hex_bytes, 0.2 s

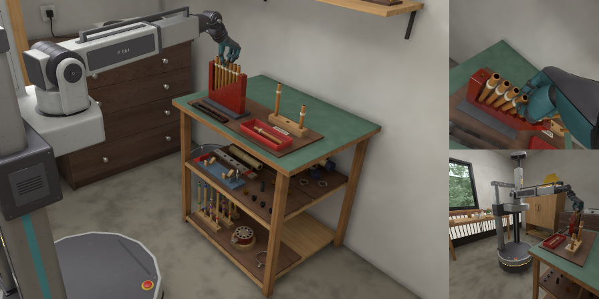R 34 603 1720, -2 100 0, 77 2 63, 11, tips 15 34 121, 24 62 123, 6 59 122, -7 29 71, -19 28 70. Base. Camera 828, 2 52 86, 100 -4 0

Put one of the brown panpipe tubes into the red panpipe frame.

8057F374F800800800CC27FF7C28018038498058008428007F5807813800800800800800800
